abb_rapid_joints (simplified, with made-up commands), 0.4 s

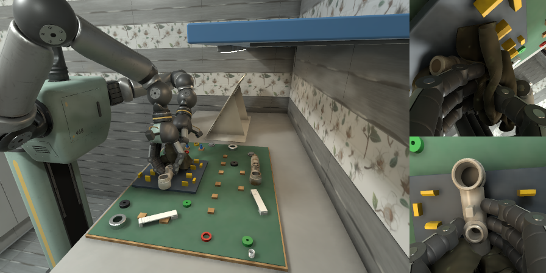R joints 136 10 -120 113 -72 28 2, 471 -100 49, 14 -27 -95, -99 -3 -14, 21, tips 0 -22 145, 23 12 145, 0 16 146, -23 18 147. L joints 98 43 -90 117 -42 17 -49, 476 -43 71, 1 -76 -65, 71 -45 54, 6, tips 0 17 145, 23 -2 145, 0 -7 147, -23 -7 147. Torso joints 551. Base. Camera 711 -665 397, -19 91 -37, 98 20 -2
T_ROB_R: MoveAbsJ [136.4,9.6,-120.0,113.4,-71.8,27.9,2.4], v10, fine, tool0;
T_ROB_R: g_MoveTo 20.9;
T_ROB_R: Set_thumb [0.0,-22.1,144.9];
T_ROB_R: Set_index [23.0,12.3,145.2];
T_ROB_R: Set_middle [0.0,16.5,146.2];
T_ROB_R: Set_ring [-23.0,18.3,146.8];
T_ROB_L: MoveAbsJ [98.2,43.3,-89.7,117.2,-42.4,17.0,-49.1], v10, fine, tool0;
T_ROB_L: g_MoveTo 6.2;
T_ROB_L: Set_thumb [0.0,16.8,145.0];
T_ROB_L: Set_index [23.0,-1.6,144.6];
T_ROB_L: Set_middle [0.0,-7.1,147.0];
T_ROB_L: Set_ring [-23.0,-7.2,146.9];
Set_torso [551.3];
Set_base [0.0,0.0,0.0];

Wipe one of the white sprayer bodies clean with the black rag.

T_ROB_R: MoveAbsJ [136.2,9.8,-120.0,113.4,-71.5,27.7,2.4], v10, fine, tool0;
T_ROB_R: g_MoveTo 6.2;
T_ROB_R: Set_thumb [0.0,-9.2,140.8];
T_ROB_R: Set_index [23.0,9.1,144.4];
T_ROB_R: Set_middle [0.0,10.5,144.3];
T_ROB_R: Set_ring [-23.0,9.8,144.4];
T_ROB_L: MoveAbsJ [97.9,46.7,-89.5,118.5,-42.8,18.5,-50.6], v60, fine, tool0;
T_ROB_L: g_MoveTo 3.4;
T_ROB_L: Set_thumb [0.0,14.7,144.5];
T_ROB_L: Set_index [23.0,-5.7,146.2];
T_ROB_L: Set_middle [0.0,-5.8,145.9];
T_ROB_L: Set_ring [-23.0,-6.7,146.8];
Set_base [0.0,-0.1,0.0];
